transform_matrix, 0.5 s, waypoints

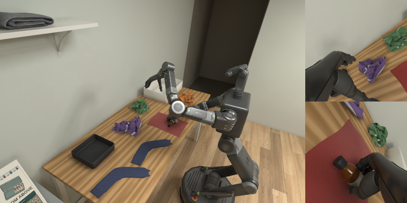R 479 -39 28, 0 -31 -95, 100 0 0, 32, tips 15 20 124, 21 66 125, 4 68 126, -12 70 121, -28 63 109. L 584 159 444, 0 0 -100, -100 0 0, 96, tips 15 12 123, 21 -106 124, 4 -106 125, -13 -107 122, -28 -104 102. Base. Camera 20 1278 1052, 39 -77 -50, -88 -48 5
right matrix: -0.003 1.000 0.001 0.479 0.951 0.003 -0.310 -0.039 -0.310 0.000 -0.951 0.028; gripper: 0.032; thumb: 0.015 0.020 0.124; index: 0.021 0.066 0.125; middle: 0.004 0.068 0.126; ring: -0.012 0.070 0.121; little: -0.028 0.063 0.109
left matrix: 0.000 -1.000 -0.001 0.584 -1.000 0.000 -0.001 0.159 0.001 0.001 -1.000 0.444; gripper: 0.096; thumb: 0.015 0.012 0.123; index: 0.021 -0.106 0.124; middle: 0.004 -0.106 0.125; ring: -0.013 -0.107 0.122; little: -0.028 -0.104 0.102
base: 0.000 0.000 0.000

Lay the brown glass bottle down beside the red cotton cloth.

right matrix: -0.004 1.000 0.002 0.479 0.951 0.004 -0.310 -0.039 -0.310 0.001 -0.951 0.024; gripper: 0.018; thumb: 0.015 0.040 0.119; index: 0.020 0.054 0.122; middle: 0.004 0.059 0.123; ring: -0.012 0.068 0.121; little: -0.027 0.064 0.109
left matrix: 0.000 -1.000 -0.001 0.584 -1.000 0.000 0.000 0.159 0.000 0.001 -1.000 0.444
